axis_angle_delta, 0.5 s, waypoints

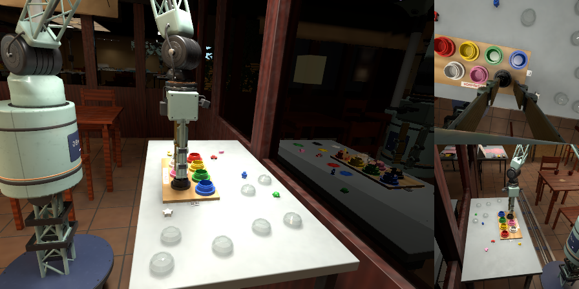R 549 -378 75, 1 0 -100, 3 -100 0, 44. Base. Camera 482 -1079 385, 24 92 -31, 97 -23 7

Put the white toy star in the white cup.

position: -4.2 -11.9 -1.7; rotation: 0.01 0.03 1.00 13.1
base: 0.0 0.0 0.0
